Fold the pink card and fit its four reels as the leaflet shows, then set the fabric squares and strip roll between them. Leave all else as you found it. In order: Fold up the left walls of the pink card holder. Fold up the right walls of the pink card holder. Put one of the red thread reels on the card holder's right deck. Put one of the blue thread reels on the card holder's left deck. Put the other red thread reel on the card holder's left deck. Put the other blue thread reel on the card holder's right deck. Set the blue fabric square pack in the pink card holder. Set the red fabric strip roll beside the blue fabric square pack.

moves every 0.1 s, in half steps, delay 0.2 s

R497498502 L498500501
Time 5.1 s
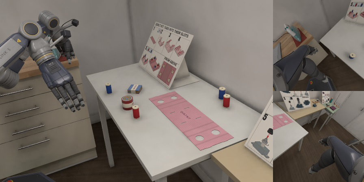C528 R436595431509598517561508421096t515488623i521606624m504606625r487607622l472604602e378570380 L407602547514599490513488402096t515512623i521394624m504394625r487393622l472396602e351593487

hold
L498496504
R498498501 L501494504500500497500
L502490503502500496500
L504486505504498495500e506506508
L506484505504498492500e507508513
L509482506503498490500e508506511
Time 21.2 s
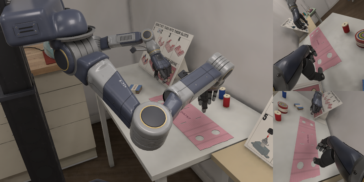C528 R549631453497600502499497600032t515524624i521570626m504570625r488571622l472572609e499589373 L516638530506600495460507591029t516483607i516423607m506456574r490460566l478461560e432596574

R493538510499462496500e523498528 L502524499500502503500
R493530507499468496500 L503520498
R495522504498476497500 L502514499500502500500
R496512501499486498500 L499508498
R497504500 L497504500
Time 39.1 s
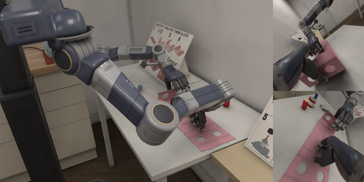C528 R546653456500600500462500593021t516529623i521563624m504568624r488571622l472572609e503594382 L531639495514593466465537586092t515509623i521402625m504402625r488401621l472402605e446604559

L508506477497500500500i500502500m500501500r500502500l500501501e509502489
L492492516495500496500t500489501i500506501m500503500e484506504
L482482543492498496500t500489501i500506501r500506500l501505502e467510516
L480478551492498496500t500489501i500506501m500503500e467508519
L479478550492500499500t500491500i500506500m500504500
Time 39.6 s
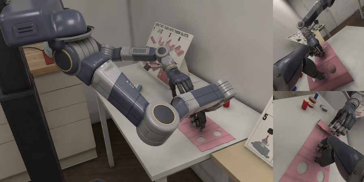C528 R546653456500600500462500593022t516530623i521564624m504569624r488571622l472572609e503594382 L533638491515592464465539585079t515499625i521406626m504404625r488403621l472404606e446605558

L479476552490502497500t500496500i500503500m500503500r500504500l499501500
L478478555490500497500t500497500i500502500m500503500r500505500l499501501
L478478555490500497500t500496499i500504500m500504500r500506500l499502500
L477482551t500494499m500504500
L481488546500500500500t500503499i500501499m500505500r500503500l500502500e481492518
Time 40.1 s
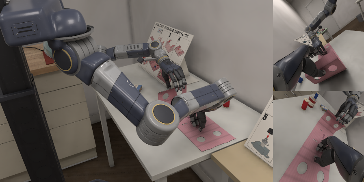C528 R546653456500600500462500593022t516530623i521564624m504569624r488571622l472572609e503594382 L527632505518588456466548581064t515489626i521412626m504409625r488411621l473411609e436607562

L485492538504500502500t500501499m500502500l500501500
L488496528t500505500i500500499m500503500
L491498519i500501500
L497500510503500500500m500502500
hold
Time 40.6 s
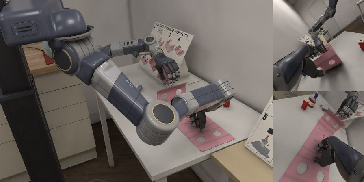C528 R546653456500600500462500593022t516530623i521564624m504569624r488571622l472572609e503594382 L522629516518588456466548581060t515489624i521415625m504414625r488415621l472413609e432606565

hold
hold
L500512497
L502524496
L504524495
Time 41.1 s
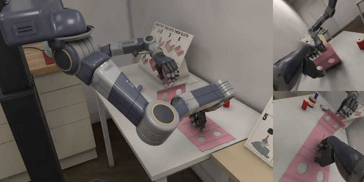C528 R546653456500600500462500593022t516530623i521564624m504569624r488571622l472572609e503594382 L522630516518588457466547582060t515491625i521416625m504415625r488415621l472413609e432606565

L504516492
L508510480
L512506469
L515508462
L516514461e519500492
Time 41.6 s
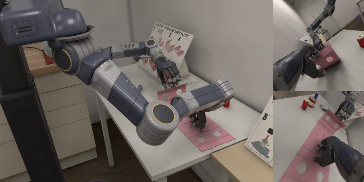C528 R546653456500600500462500593022t516530623i521564624m504569624r488571622l472572609e503594382 L524634512518588457466547582060t515491625i521416625m504415625r488415621l472413609e434607563

L515520462e519500492
L514524465
L512528469
L510530473501500502500m500501500
L510530473508500504500
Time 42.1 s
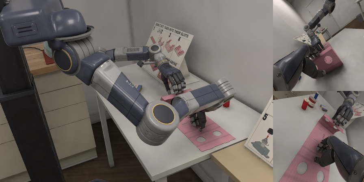C528 R546653456500600500462500593022t516530623i521564624m504569624r488571622l472572609e503594382 L528639503518588457466547582061t515491625i521415625m504415625r488415621l472413609e438608559

L511528475516500506500
L508520480524500510500m500502500
L505514486531500512500
L505510489534500513500m500501500r500503500l500502500e544458513
L505512489532500514500t500495500i500503500m500502500r500505500l500505500e547454508
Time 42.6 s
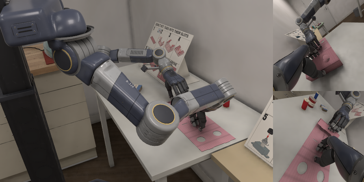C528 R546653456500600500462500593022t516530623i521564624m504569624r488571622l472572609e503594382 L530646497511596473464529588062t515491625i521414625m504414625r488415621l472413609e446604559

L504514492532500514500t501490499i500506500m500503500
L501514494532500514500t501488499i500506500r500501500
L500510497524500510500t500491500i500506500m500504500r500501500l500501500
L500506497516500506500r500502500l500501500
L500506500511500505500t500493500
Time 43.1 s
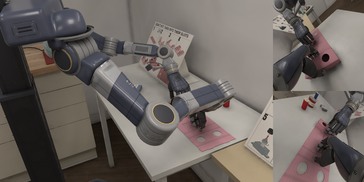C528 R546653456500600500462500593022t516530623i521564624m504569624r488571622l472572609e503594382 L531649496499600501462499593057t515488624i521416625m504416625r488417621l472418609e457593558

L498508501507500503500t500491499
L498508501507500503500t501484498i500509500m500505500r500503500
L500508503508500504500t501480497i500510499m500506499
Lt501479497i500512499m500507499l500501500
L500508503504500502500t501479497l500502500
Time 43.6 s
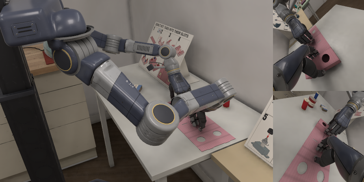C528 R546653456500600500462500593022t516530623i521564624m504569624r488571622l472572609e503594382 L531649496497600508462492592057t515488625i521417625m504417625r488418621l472419609e460591557

Lr500503500
hold
L498506504
L496504505
L497500507
L497498507t500481497i499511499
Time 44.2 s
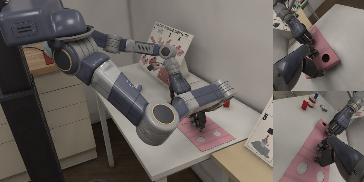C528 R546653456500600500462500593022t516530623i521564624m504569624r488571622l472572609e503594382 L531649496497600508462491592056t515488625i521417625m504417625r488418621l472421609e460591557

L498498504t500484498i500509500m500505500r500503500
Lt500490499i500506500m500503500r500502500l500501500
Lt500493499i500504500m500502500r500501500
Lt500496500i500503500m500502500
Lt499497500m500501500
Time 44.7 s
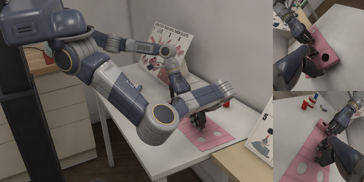C528 R546653456500600500462500593022t516530623i521564624m504569624r488571622l472572609e503594382 L531649497497600509462490592053t515486625i521418625m504418625r487418621l472421609e460591558

Li500503500r500502500
L500502503t500495499i500504500m500502500
L498504504t500491499i500506500m500503500
R496514498 L498504504t500489498i500507499m500504499r500503500
R496506498 L500504503t500490499
R496498498 L498502501t500492499
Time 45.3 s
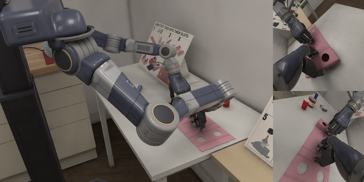C528 R546653456500600500462500593022t516530623i521564624m504569624r488571622l472572609e503594382 L530649497497599509462490592054t515486624i521418625m504417625r487418621l472421609e460591558

R496490498 L497498502t500493499i499505500m500503500
R497482500 L487498517t500494499i499504500m500502500
R499478498t500498500i500502500 L477498529i500503500m500501500
R499478498 L470500534t500493500e474502526
R499480496i500501500 L472500533t500495500i500502500
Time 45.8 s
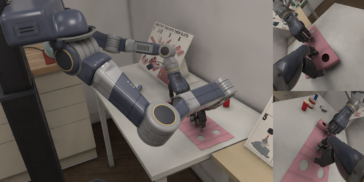C528 R546649456500600500462500593031t515524624i521569625m504570625r488571622l472572609e503593381 L528649501496599510462490592054t515488624i521419625m504418625r487419622l472421609e457592560

R502482489 L484498519t500498500i500501500r500501500
R504482482501500502500 L494500505t500501500i500499500m500499500r500499500l500499500
R505484476503500500500 Lt500502500i500498500m500498500r500497500l500497500
R506486474503500500500 L498496501t500503500i500496500m500496500r500496500l500496500
R504486475503500500500 L498480501t500504500i500495500m500495500r500495500l500495500
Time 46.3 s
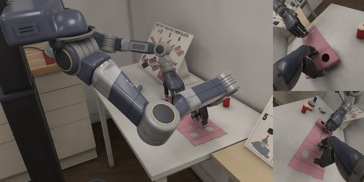C528 R547645452500600501462499593031t515524624i521570625m504570625r488571622l472572609e503592379 L525649505496599510462490592057t515489624i521417625m504417625r487418622l472420609e453592564

R505486476503500500500e501488492 L495464506t500506500i500495500m500495500r500495500l501492500
R505488476503500500500 L484462529493500497500t500504500r500496500
R505488476501500502500 L472468550486500495500
R504488482501500502500 L470478554486500495500l499498500
R502490486 L477488544490500497500
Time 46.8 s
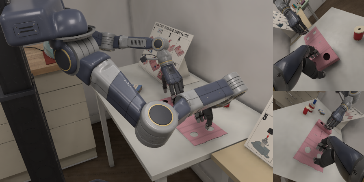C528 R549642445499600504462496593031t515524624i521570625m504570625r488571622l472572609e501590376 L522641510498600505462495592069t515495624i521411625m504411625r487411622l473410609e448591568

R501496492 L487494527494500499500e479500512
R501498494 L494498509l500499500
L497500502
hold
hold
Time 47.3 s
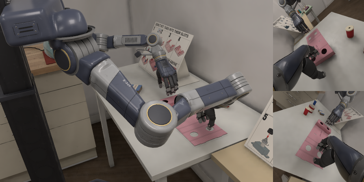C528 R550641443498600504462496593031t515524624i521570625m504570625r488571622l472572609e501589375 L519640516500600500462500593069t515495624i521411625m504411625r487411622l473410609e442592572

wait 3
R497500502
hold
L496498501
hold
hold
